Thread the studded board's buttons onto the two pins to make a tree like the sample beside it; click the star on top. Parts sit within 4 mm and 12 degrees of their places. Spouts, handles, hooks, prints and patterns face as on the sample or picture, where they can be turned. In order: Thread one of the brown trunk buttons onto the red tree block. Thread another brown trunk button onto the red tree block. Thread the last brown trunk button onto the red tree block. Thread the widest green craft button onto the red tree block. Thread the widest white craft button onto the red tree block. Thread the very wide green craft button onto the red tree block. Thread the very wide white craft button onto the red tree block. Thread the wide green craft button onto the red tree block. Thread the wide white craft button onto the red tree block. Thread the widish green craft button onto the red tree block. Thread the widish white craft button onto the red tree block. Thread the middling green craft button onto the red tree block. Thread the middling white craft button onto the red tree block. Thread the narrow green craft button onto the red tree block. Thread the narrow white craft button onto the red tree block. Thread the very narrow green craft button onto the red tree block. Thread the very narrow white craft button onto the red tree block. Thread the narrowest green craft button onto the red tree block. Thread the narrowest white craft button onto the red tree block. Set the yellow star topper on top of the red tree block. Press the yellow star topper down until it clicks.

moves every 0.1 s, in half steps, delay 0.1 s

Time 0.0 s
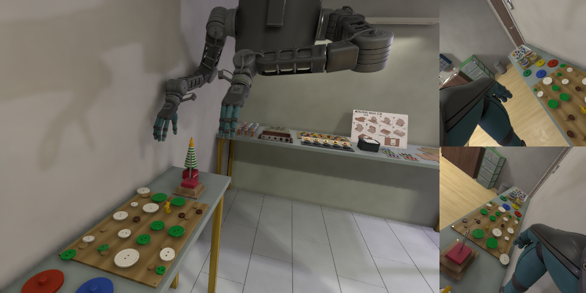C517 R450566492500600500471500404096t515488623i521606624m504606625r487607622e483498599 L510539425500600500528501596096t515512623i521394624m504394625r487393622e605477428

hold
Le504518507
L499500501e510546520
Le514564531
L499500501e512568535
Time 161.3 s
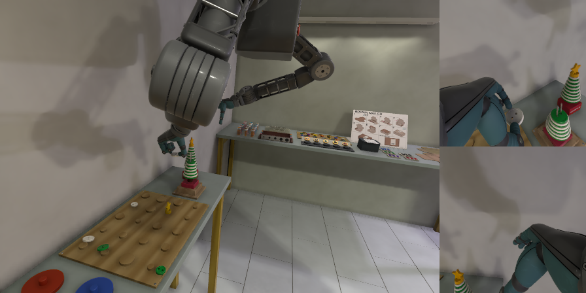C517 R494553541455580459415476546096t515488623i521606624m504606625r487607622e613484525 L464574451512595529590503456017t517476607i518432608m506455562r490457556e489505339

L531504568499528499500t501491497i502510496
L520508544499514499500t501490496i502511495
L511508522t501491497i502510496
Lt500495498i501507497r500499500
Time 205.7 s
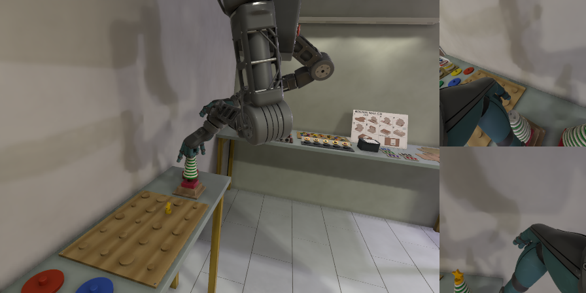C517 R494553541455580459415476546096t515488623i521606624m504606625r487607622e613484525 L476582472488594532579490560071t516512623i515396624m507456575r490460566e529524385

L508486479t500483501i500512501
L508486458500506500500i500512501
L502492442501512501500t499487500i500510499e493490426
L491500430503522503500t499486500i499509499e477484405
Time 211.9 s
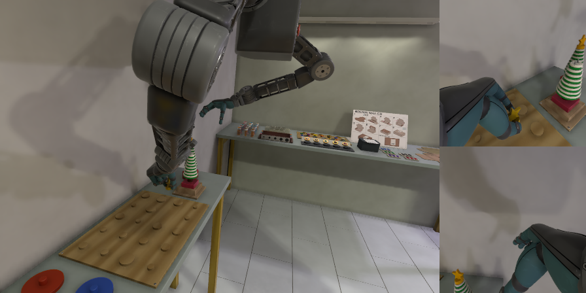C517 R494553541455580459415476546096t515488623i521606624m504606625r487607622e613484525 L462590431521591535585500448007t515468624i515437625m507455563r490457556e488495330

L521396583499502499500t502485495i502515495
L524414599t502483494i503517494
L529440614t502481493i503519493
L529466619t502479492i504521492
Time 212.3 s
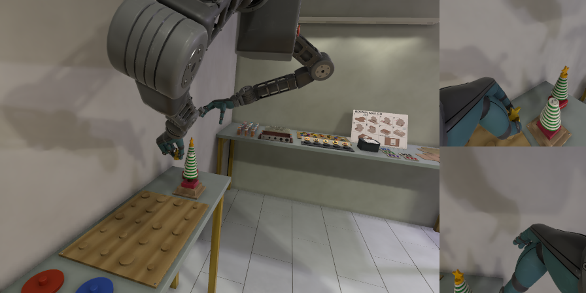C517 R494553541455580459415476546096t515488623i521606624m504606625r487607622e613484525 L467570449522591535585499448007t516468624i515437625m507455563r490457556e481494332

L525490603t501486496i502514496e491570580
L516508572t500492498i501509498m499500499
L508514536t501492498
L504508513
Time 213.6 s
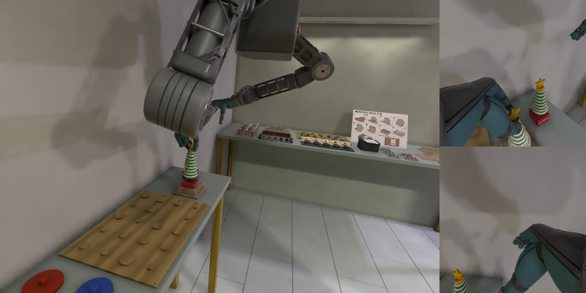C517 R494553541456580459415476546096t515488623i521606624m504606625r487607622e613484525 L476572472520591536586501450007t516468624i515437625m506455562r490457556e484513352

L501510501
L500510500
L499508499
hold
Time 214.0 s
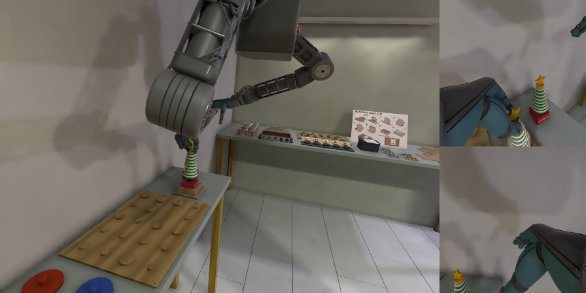C517 R494553541455580459415476546096t515488623i521606624m504606625r487607622e613484525 L476575472520592535586501450007t516468624i515437625m506455562r490457556e485513353

hold
hold
Lt500495499i501505499
Lt500501500i500501500
Lt500502500i500498500
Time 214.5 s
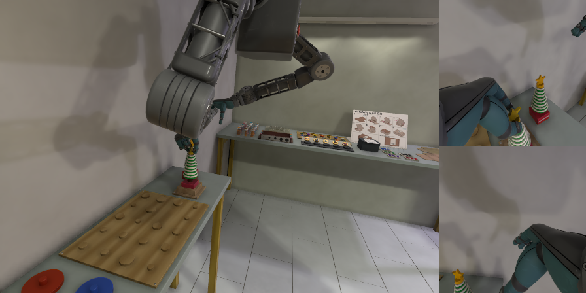C517 R494553541455580459415476546096t515488623i521606624m504606625r487607622e613484525 L476575472520592535586501450008t516469624i515436625m506455562r490457556e485513353

Lt500504500i500496500
Lt500511500i500489500m500500502r500501502
Lt500512500i500489500m500501507r500501505
Lm500501508r500501505
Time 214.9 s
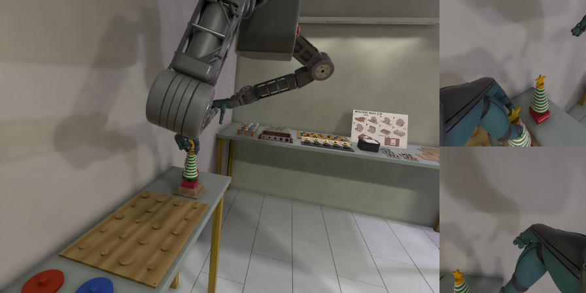C517 R494553541455580459415476546096t515488623i521606624m504606625r487607622e613484525 L476575472520592535586501450020t516477625i515428626m506455563r490458557e485513353

Lm500501508r500501506
Lm500500505r500501505
Lm500500503r500501504
Lm500500502
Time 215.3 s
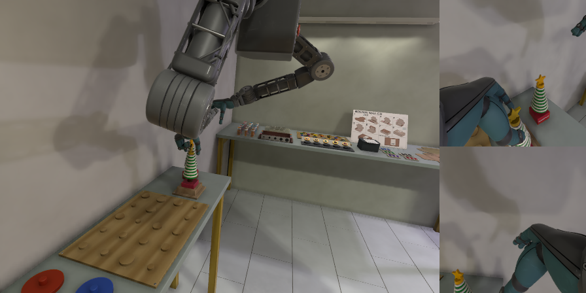C517 R494553541455580459415476546096t515488623i521606624m504606625r487607622e613484525 L476575472520592535586501450028t516483624i515423625m506456572r490459564e485513353

L499496499
L496492493r500500501
L492486488
L490482482
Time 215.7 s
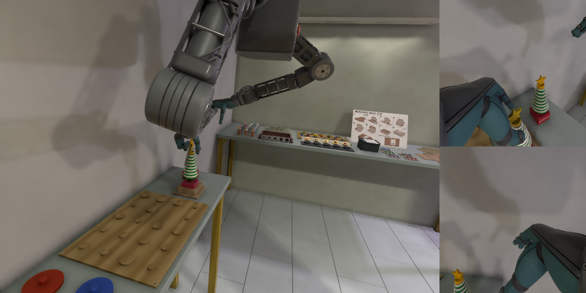C517 R494553541455580459415476546096t515488623i521606624m504606625r487607622e613484525 L475574471520592535586501450028t516483624i515423625m506456574r490460566e484513352

L487476479
L490468480500498506500
L498456486498496515500e504492486
L514450501493492531500e524512508
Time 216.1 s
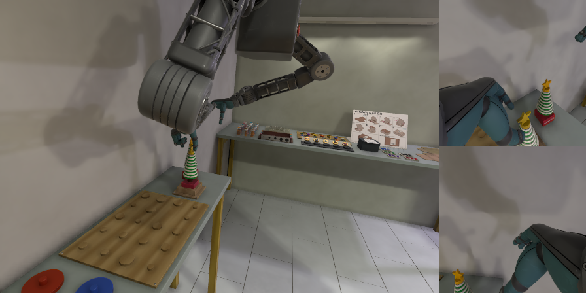C517 R494553541455580459415476546096t515488623i521606624m504606625r487607622e613484525 L473568467517592535587503450028t516483624i515423625m506456574r490460566e483510348

L526452520489488545500e546538539
L530462540487484554500e560556567
L518478553487482560500e557560588
L500494554488484553500e540546587
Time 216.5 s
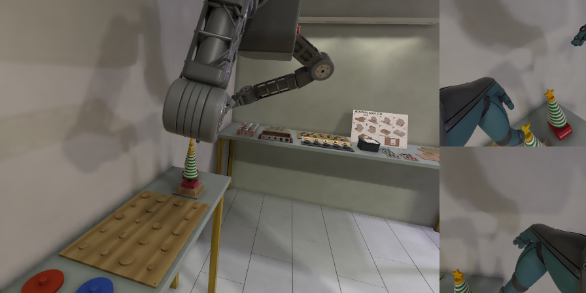C517 R494553541455580459415476546096t515488623i521606624m504606625r487607622e613484525 L476560472483595528586528457028t516483624i515423625m506456574r490460566e491516354

L485506543492488542500e520530571
L479510524494494527500
L488506511498498513500
Lt499500500
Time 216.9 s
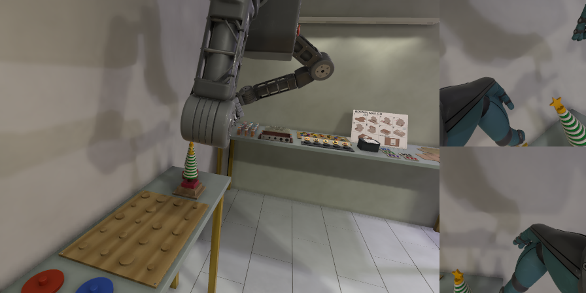C517 R494553541455580459415476546096t515488623i521606624m504606625r487607622e613484525 L473560479459589521579547461028t516483624i515423625m506456574r490460566e496523369

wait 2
Lt504498500i500496500m500500501
Lt529483498i501481499m500501515r500501506
Lt549461486i505459491m498471545r498494531
Lt547443468i509448480m497419543r495454552
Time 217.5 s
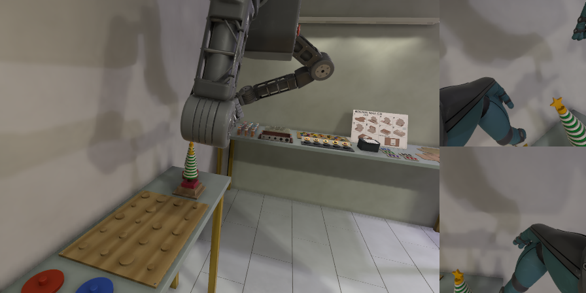C517 R494553541455580459415476546096t515488623i521606624m504606625r487607622e613484525 L473560479457588521579548461028t518482625i515420625m506457575r490460567e496523369

Lt519436456i509457475m499399512r490405529
Lt491448462i507477482m501426485r492409501
Lt485472480i503490490m501469482r500444478
Lt490490493i501496495m500490491r502482485
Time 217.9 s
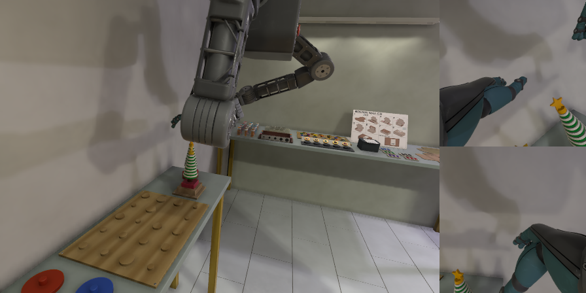C517 R494553541455580459415476546096t515488623i521606624m504606625r487607622e613484525 L473560479457588521579548461032t569407581i525361602m504359613r481375613e496523369

Lt494498500m500494495r502493493
L500516500
L500542500t498499501m500498498
L500570500t500499500
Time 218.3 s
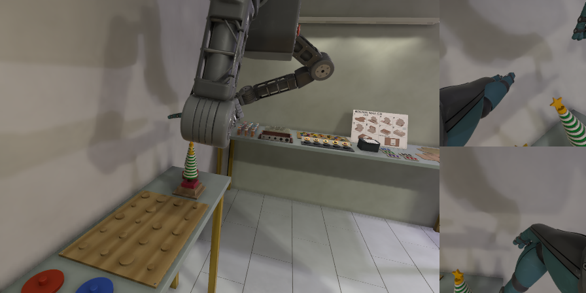C517 R494553541455580459415476546096t515488623i521606624m504606625r487607622e613484525 L473560479457588521579548461029t557397574i526357597m504348603r482356598e496523369

L500590500
L500592500e502506520
L501578499e499506520
L500554500t499499500e501504516
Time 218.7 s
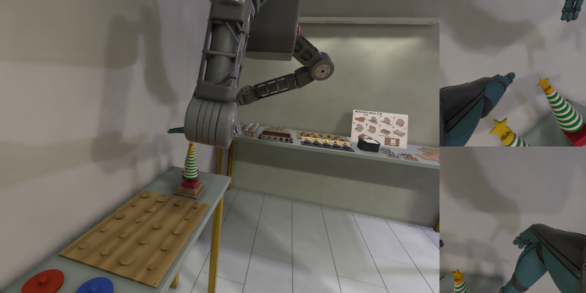C517 R494553541455580459415476546096t515488623i521606624m504606625r487607622e613484525 L473578479457588521579548461029t556396575i526357597m504347602r482355598e498524372

L500534497t499500500e501502510
L501522499
L501518499
L503524497
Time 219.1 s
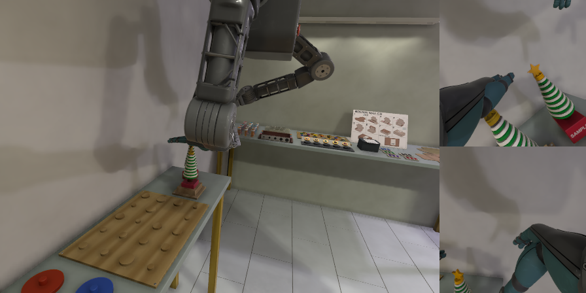C517 R494553541455580459415476546096t515488623i521606624m504606625r487607622e613484525 L473586479457588521579548461029t555396575i526357597m504347602r482355598e498525374

L503530497
L503532495
hold
hold
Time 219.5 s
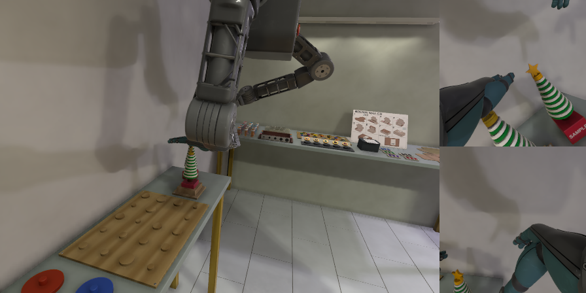C517 R494553541455580459415476546096t515488623i521606624m504606625r487607622e613484525 L473586480457588521579548461029t555396575i526357597m504347602r482355598e498525375

L503530492
hold
L503520492
L502504493
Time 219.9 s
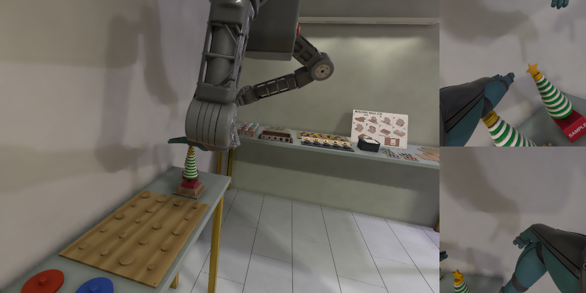C517 R494553541455580459415476546096t515488623i521606624m504606625r487607622e613484525 L473586480458588521579547460029t555396575i526357597m504347602r482355598e498525375

L505478493501498501500
L513446494
L532428490e508494476
L558432483e517494474
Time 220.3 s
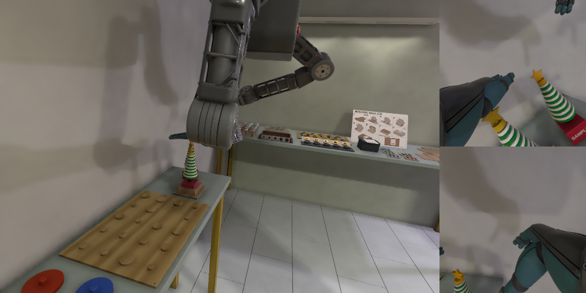C517 R494553541455580459415476546096t515488623i521606624m504606625r487607622e613484525 L475579478458588520579547461029t555396575i526357597m504347602r482355598e499525373

L579448478e530496476
L589462474e541496480
L585476475e539496484
L572486479
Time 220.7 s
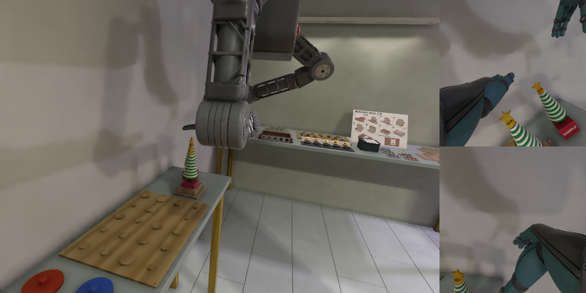C517 R494553541456580459415476546096t515488623i521606624m504606625r487607622e613484525 L491569474457588521579547461029t555396575i526357597m504347602r482355598e504524368

L547492487
L523496493
hold
hold
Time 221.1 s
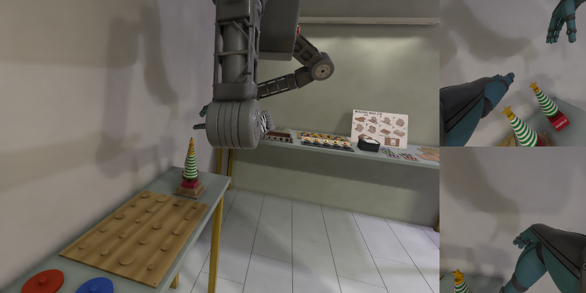C517 R494553541456580459415476546096t515488623i521606624m504606625r487607622e613484525 L499568471457588521579548461029t555396575i526357597m504347602r482355598e509523366

L499502501
hold
hold
L500500500
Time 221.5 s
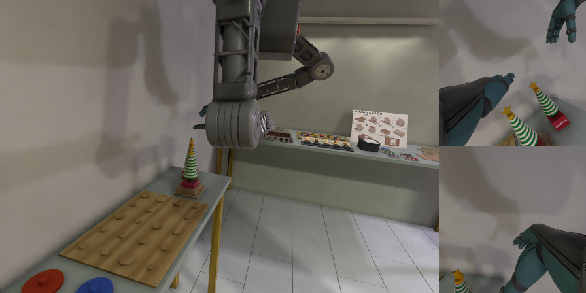C517 R494553541455580459415476546096t515488623i521606624m504606625r487607622e613484525 L499568471457588521579547461029t555396575i526357597m504347602r482355598e509523366

hold
hold
hold
hold
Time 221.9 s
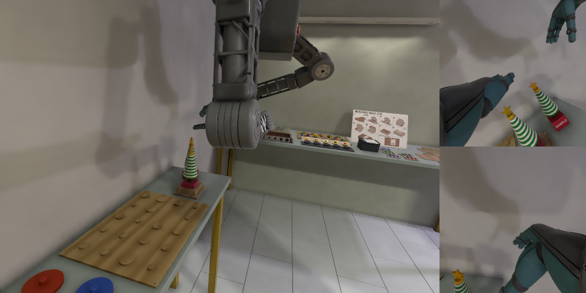C517 R494553541455580459415476546096t515488623i521606624m504606625r487607622e613484525 L499568471457588521579547461029t555396575i526357597m504347602r482355598e509523366

done
